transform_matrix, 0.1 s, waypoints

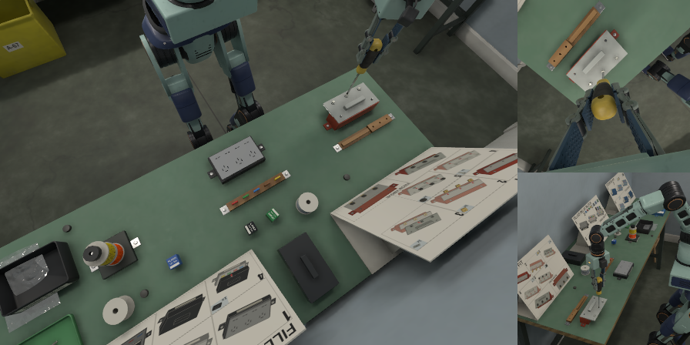R 414 318 213, 0 0 -100, -50 -86 0, 31. Base. Camera 681 -218 701, -26 21 -94, 52 85 5
matrix: 0.865 -0.502 -0.002 0.414 -0.502 -0.865 0.004 0.318 -0.004 -0.003 -1.000 0.213; gripper: 0.031
base: 0.000 0.000 0.000

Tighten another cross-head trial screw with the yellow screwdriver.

matrix: 0.701 -0.713 0.001 0.416 -0.713 -0.701 -0.003 0.319 0.003 0.001 -1.000 0.209; gripper: 0.025
